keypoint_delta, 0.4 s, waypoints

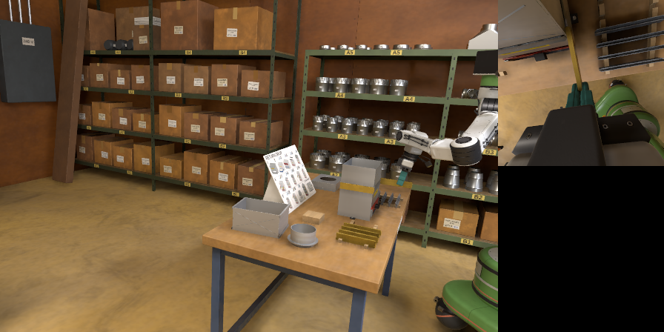R 764 448 1716, -18 98 10, 47 0 88, 6. Base. Camera 604, 1 22 97, 100 -4 0

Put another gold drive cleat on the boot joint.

R472500515503501505498501494 B500500500
